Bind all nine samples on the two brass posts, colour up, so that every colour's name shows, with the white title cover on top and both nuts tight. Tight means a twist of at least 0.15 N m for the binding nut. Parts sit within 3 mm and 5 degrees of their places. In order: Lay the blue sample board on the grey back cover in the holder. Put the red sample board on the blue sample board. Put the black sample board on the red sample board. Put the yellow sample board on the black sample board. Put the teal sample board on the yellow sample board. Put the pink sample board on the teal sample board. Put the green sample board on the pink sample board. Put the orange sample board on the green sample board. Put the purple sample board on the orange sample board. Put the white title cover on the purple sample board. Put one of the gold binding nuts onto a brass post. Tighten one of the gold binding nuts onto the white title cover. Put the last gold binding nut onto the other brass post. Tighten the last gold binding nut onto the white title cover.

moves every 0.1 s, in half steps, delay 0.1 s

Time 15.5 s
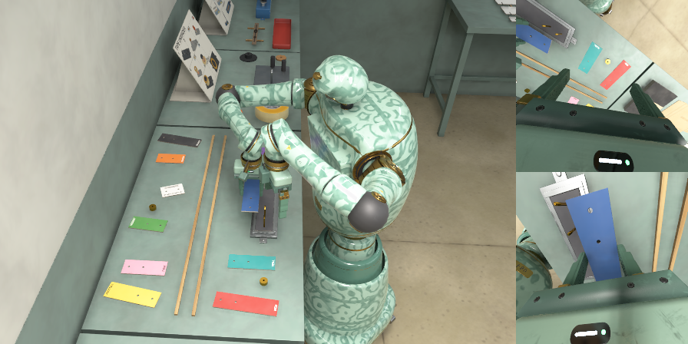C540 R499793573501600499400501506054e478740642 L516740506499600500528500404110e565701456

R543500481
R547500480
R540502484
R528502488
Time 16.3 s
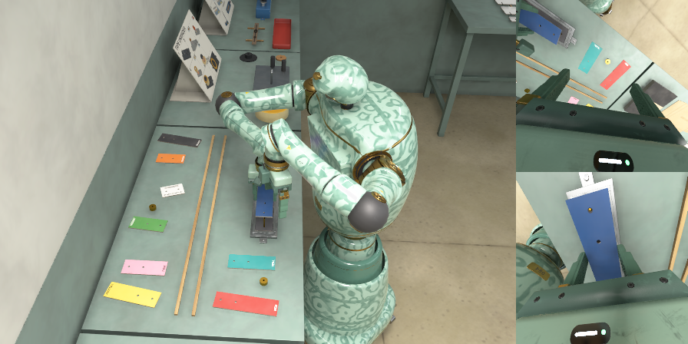C540 R511794568501600499400501506054e478743633 L516740506499600500528500404110e565701456

R500508500
R502510500e502514500
R502520500
R500532502
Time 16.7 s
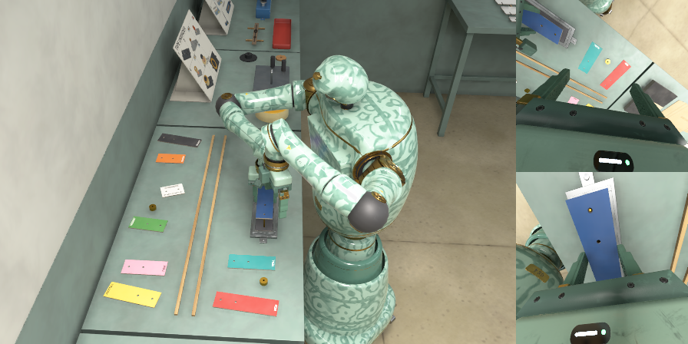C540 R511797568501600499400501506054e479745633 L516740506499600500528500404110e565701456

R500538502
R500536500
R500536500
R500534500
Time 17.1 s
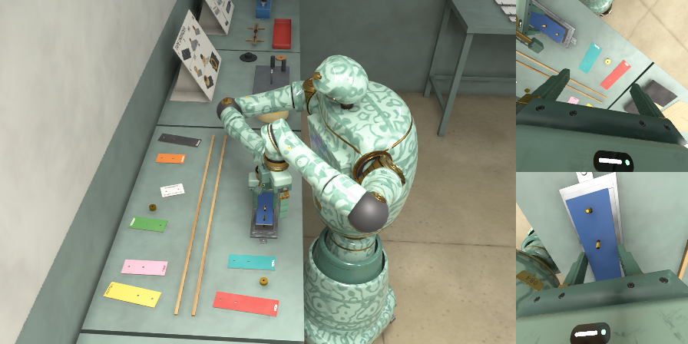C540 R511805568501600499400501506054e479750634 L516740506499600500528500404110e565701456

R502526502
R502512500
R500504500
hold
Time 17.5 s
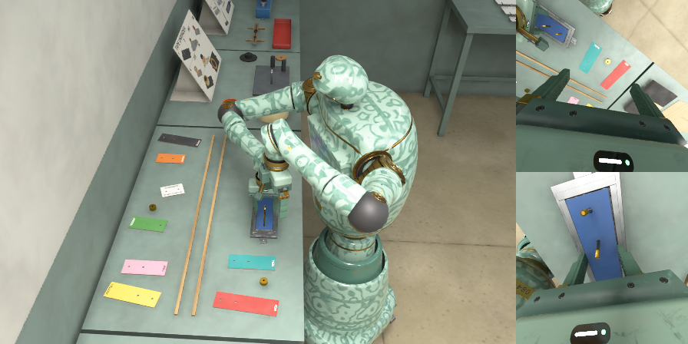C540 R511809568501600499400501506054e480752634 L516740506499600500528500404110e565701456

hold
hold
R500500500500500500519 L490520492500504500496
R500498500 L480544482500508500488
R500478500 L465574468500514500500
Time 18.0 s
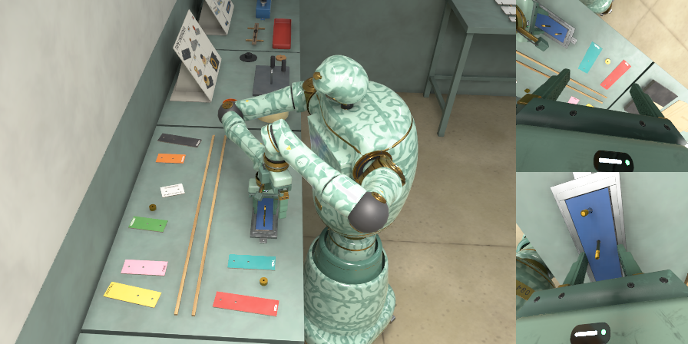C540 R511809568501600499400501506073e480752634 L514743505500600500526500403098e564704455

R501450504 L456594462500518500492
R493424518 L451606457500520500500
R483412538 L448608455500522502492
R467430570 L448608455498522502500
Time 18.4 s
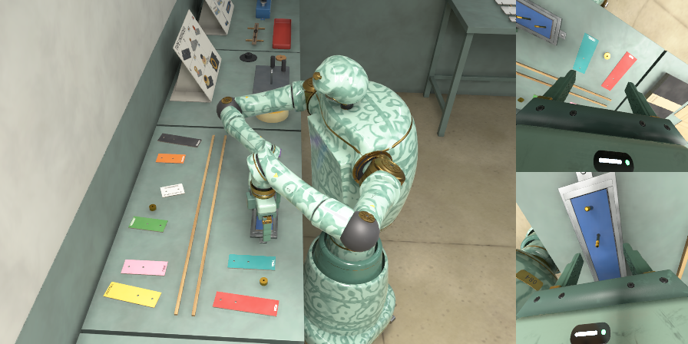C540 R510800569501600499400501506073e479746635 L506760498501600500515500401090e560715452

R454458599e508472615 L448608455498522502492
R447472614 L446610456498522502500
R446476617 L444608452500522502500
R447476614 L441598449500524502500
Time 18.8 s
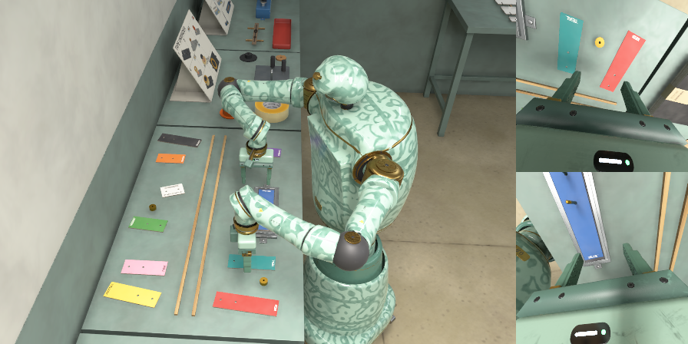C540 R502789587501600498400501506073e480739657 L495783489501600500499500400074e557730452

R448476616 L439586447498524502500
R446476617 L456568462499518504500
R446476617 L476550480499510504500
R448476616 L490526492
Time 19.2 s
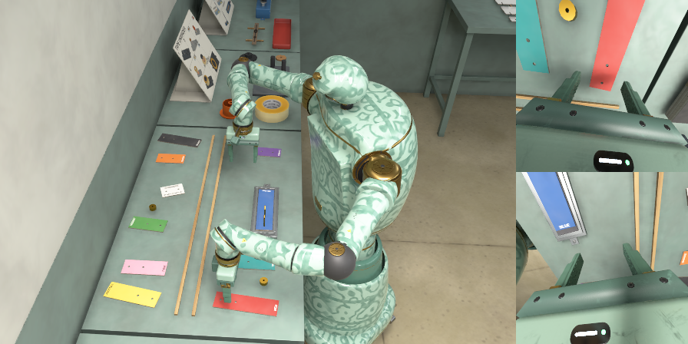C540 R490784611501600498400501506073e492733684 L484802479501600500484500401074e551741455

R447476614504500501500
R449476612
R453478603
R461482583
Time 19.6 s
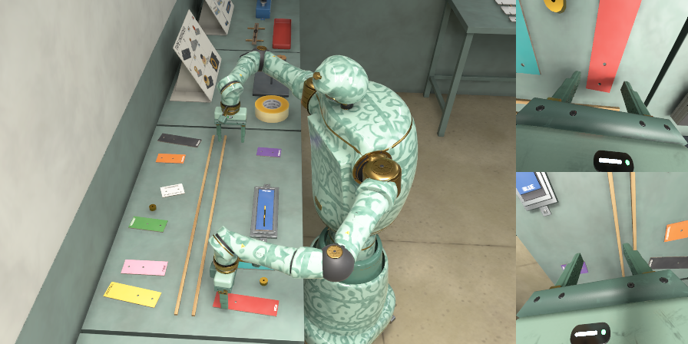C540 R477779637500600499400500505073e511731703 L483805477500600500482500402074e551743456

R475488558
R487494529
R496498511
hold
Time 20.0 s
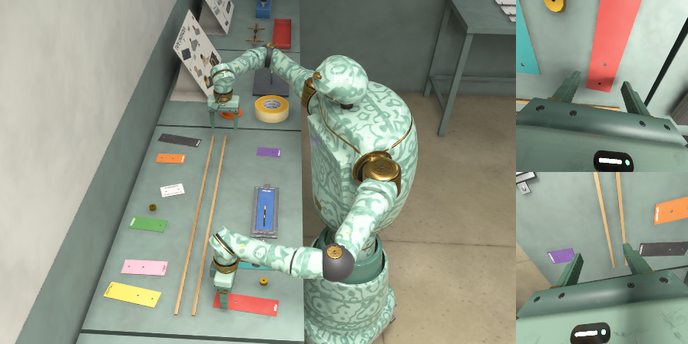C540 R473777647500600499400500505073e515731705 L483805478500600500482500402074e551743455

hold
R500500500500500500500
hold
hold
L502498500
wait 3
L502512500
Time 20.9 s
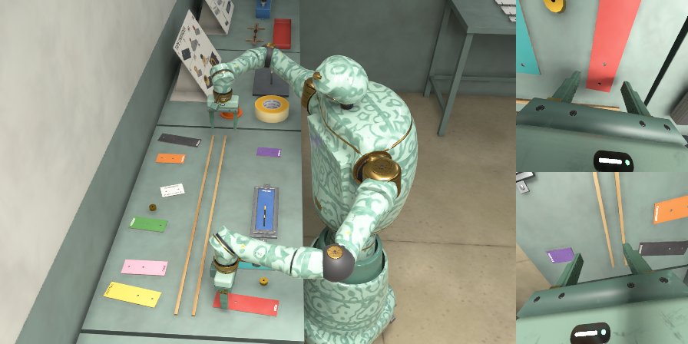C540 R472777647500600499400500505073e515731705 L483805477500600500482500402074e551743455

L502526500
L502532500
L502526500
L502518500
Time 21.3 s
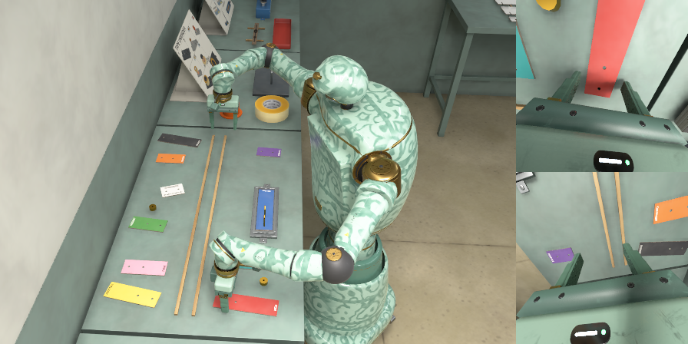C540 R472777647500600499400500505073e515731705 L483811477500600500482500402074e551746456

L500510502
L500504502
hold
hold
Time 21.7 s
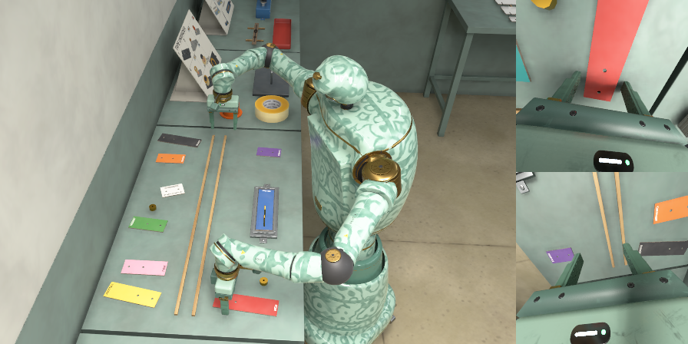C540 R472777647500600499400500505073e515731705 L483812477500600500483500402074e551747456

L500498500500500500460
L500500500500500500460
L500500500500500500460
L502500500500500500490
L502498500500500500490
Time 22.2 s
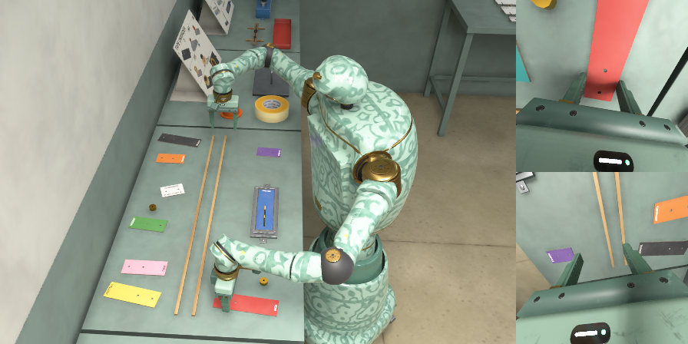C540 R472777647500600499400500505073e515731705 L483812477500600500483500402054e551747456

L502498500500500500490
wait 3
L500500500
hold
hold
L500476502500498500500
L504452509500494500500
L509432535500476500500
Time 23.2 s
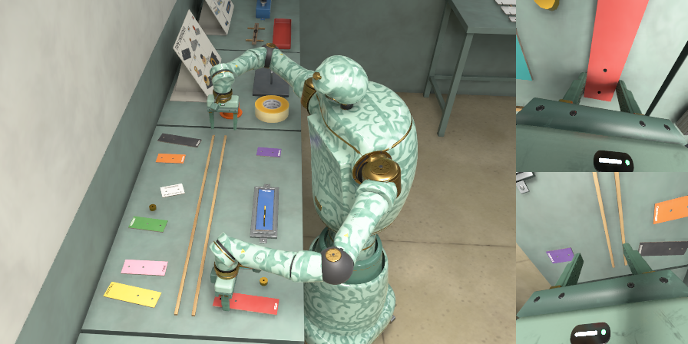C540 R472777647500600499400500505073e515731705 L483808478500600500484500401054e551745456

L517426564500456498500
L519430588500440498500
L522444602502432500500
L525466607502426500500
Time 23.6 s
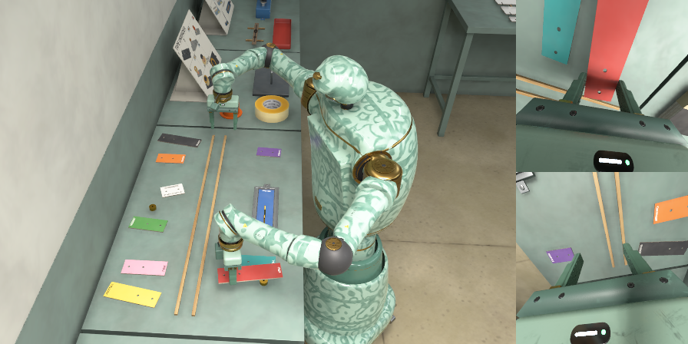C540 R472777647500600499400500505073e515731705 L486794495499600499523499403054e548735457

L526484609502424498500
L526496611502424498500
L526498613502424500500
L526498611502424500500
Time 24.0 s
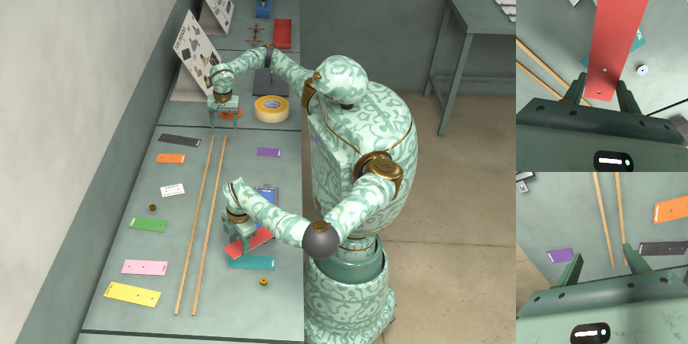C540 R472777647500600500400500505073e515731705 L491792515500600499566500425054e541730462

L525498607502426500500
L522498591500436500500
L517498576500448500500
L518498570502456500500e470424567
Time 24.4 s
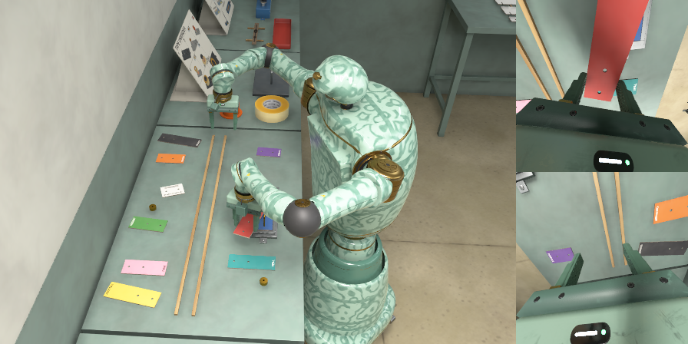C540 R472777647500600499400500505073e515731705 L495792537500600499595500470054e529721476

Re500502500 L516498562502460500500e481374591
L511498547500466500500e496366601
L503498526500480502500e503416569
L499496506502492502500
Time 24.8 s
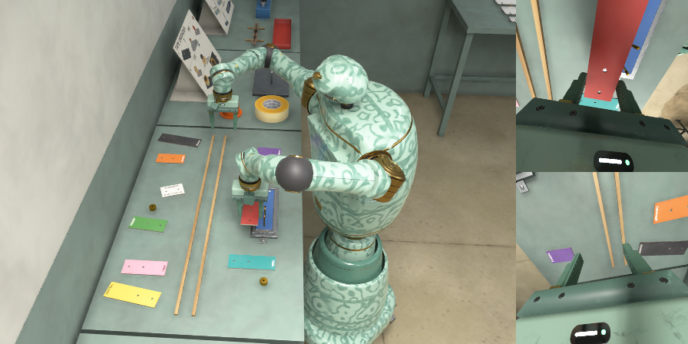C540 R472777647500600499400500505073e515731705 L498792547500600499600500493054e526699494

hold
hold
hold
hold
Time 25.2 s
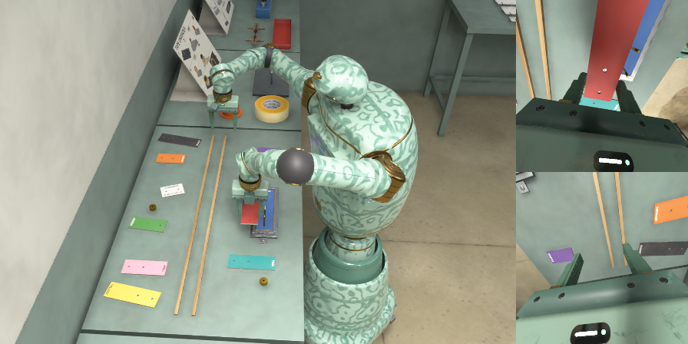C540 R472777647500600499400500505073e515731705 L498792547500600500600500494054e527698494

hold
hold
hold
L514500511e502482520
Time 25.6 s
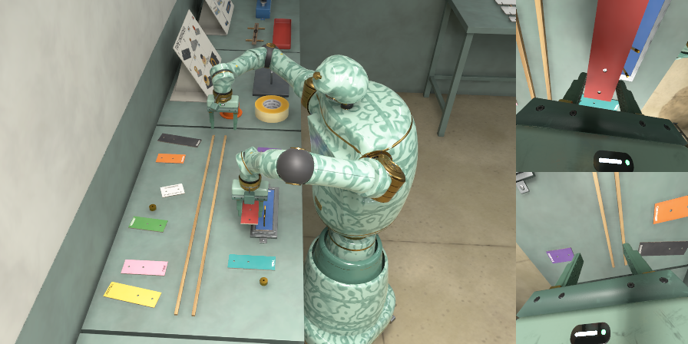C540 R472777647500600499400500505073e515731705 L498792547500600500600500494054e527698494

L531498520e506464540
L543498530e509454555
L547498533e513450565
L542502526e512460559
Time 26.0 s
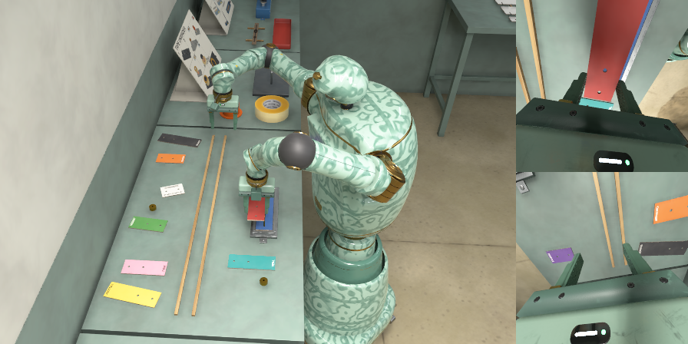C540 R472777647500600499400500505073e515731705 L505792553499600500600501494054e528689504

L530502518500502500500e509476543
L518504511e505488524
L509504506e501496514
L502506502e498502509
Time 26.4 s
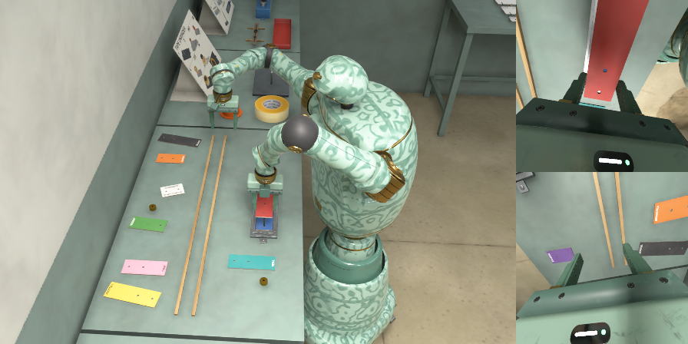C540 R472777647500600499400500505073e515731705 L510793556499600500600501493054e530686510

L502508500
L502508500
L500510500
L500520500
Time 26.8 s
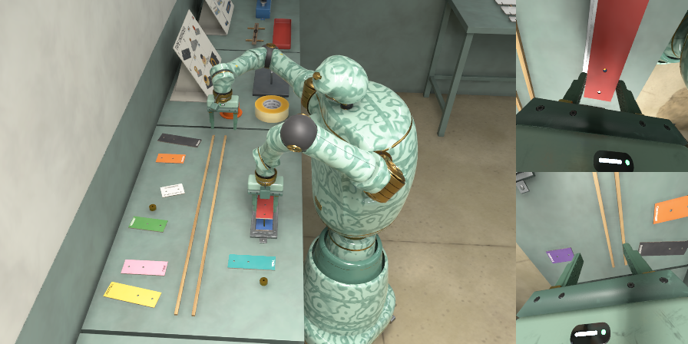C540 R472777647500600499400500505073e515731705 L510795556499600500600501493054e529687512

L500528500
L502532500
L502534500
L502534500
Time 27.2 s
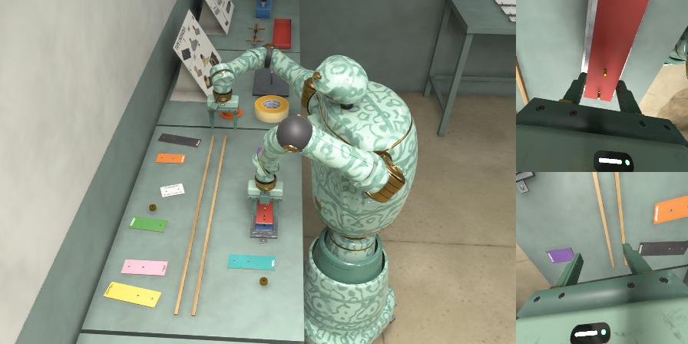C540 R472777647500600499400500505073e515731705 L510802556499600500600501493054e526689516

L500532500500500500500
L500522500
L502512500
L502504500
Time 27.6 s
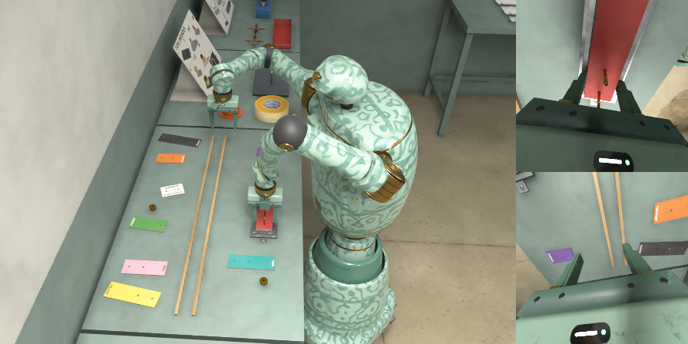C540 R472777647500600499400500505073e515731705 L510807556500600500600500493054e524692520

hold
hold
R484506511500518500500 L500500500500500500519
R466514523500536500500 L500496500
